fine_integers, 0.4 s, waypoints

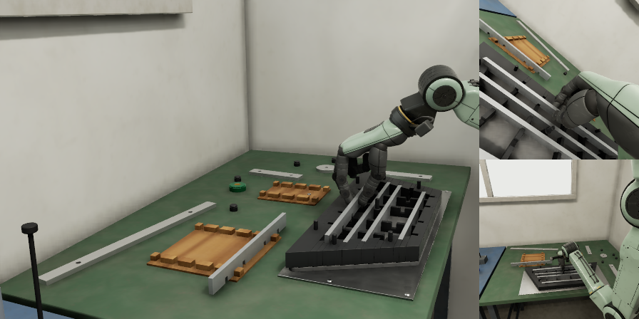R 538 105 61, 10 -2 -100, 99 -9 10, 3, tips 19 45 149, 30 68 150, 7 67 150, -14 52 67. Base. Camera 426 1174 417, 31 -92 -25, -95 -31 -4
53753,10516,6072,22603,20634,894,260,1948,4544,14871,3045,6775,14993,749,6653,14972,-1364,5208,6705,0,0,0

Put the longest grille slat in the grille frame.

54005,10387,6072,22906,20926,342,0,2125,6299,14267,2924,5995,14720,710,5679,14496,-1362,5212,6697,2,0,0
